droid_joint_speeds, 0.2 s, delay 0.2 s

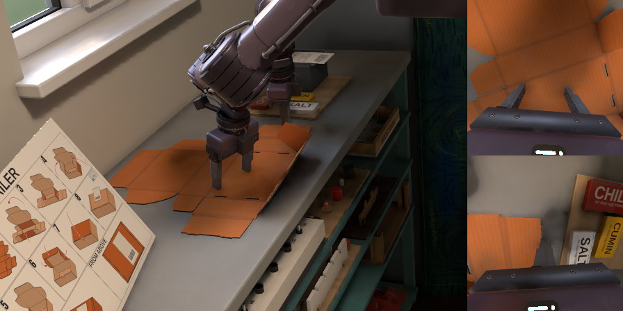R joints 63 32 -100 70 -60 -22 113, 497 -230 14, 7 -13 -99, 23 -96 15, 0. L joints 45 21 -76 73 -55 -41 104, 489 53 16, 21 -6 -98, -27 -96 0, 80. Torso joints 946. Base. Camera -321 1284 774, 49 -76 -44, -87 -48 -14

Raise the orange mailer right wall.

[-0.07, 0.30, 0.00, 0.35, 0.46, -0.16, -0.05, 1.00, 0.00, 0.00, 0.00, 0.00, 0.00, 0.00, 0.00, 0.28, 0.000, 0.000, 0.000, 0.00]
